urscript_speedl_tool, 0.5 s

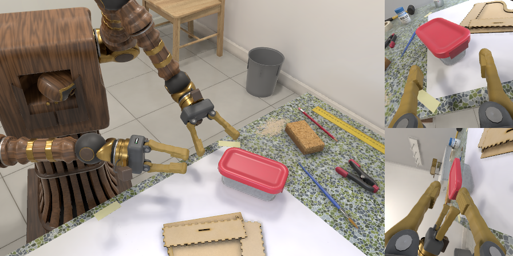R 2 605 567, 99 7 -8, -7 100 0, 30. L 97 644 674, 54 34 -77, -82 0 -57, 100. Camera 1455, 3 66 75, 100 -5 0

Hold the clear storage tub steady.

speedl(in_tool([0.001, 0.036, 0.001, 0.00, 0.00, 0.00]), a=5) # right
rq_move(178) # right
speedl(in_tool([-0.033, 0.000, 0.012, 0.00, 0.00, 0.00]), a=5) # left
rq_move(0) # left
